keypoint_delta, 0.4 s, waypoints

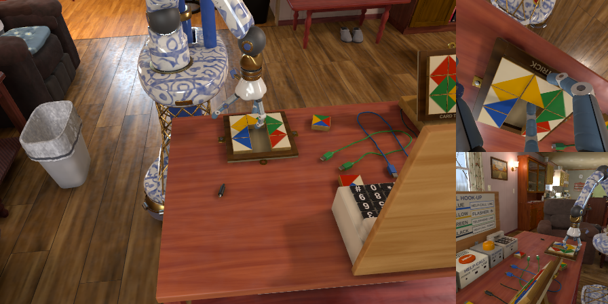R 46 612 789, -1 100 0, 100 1 7, 109, tips 0 -112 126, 33 17 148, -33 17 148. Base. Camera 1426, -3 69 72, 100 4 0

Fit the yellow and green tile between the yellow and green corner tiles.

R500500500495500500507500501t500501500i509505501m491505501 B500501499
